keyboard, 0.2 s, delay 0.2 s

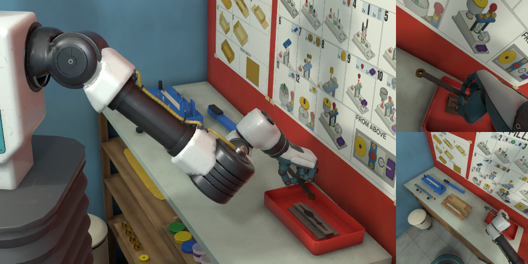R 257 786 1385, 11 99 6, 97 -12 20, 1, tips 19 35 106, 20 56 108, 6 45 63, -10 43 56, -22 42 51. Base. Camera 859, 0 42 91, 100 0 0

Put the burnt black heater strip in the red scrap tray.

> x1 B -23 -13 -0.1
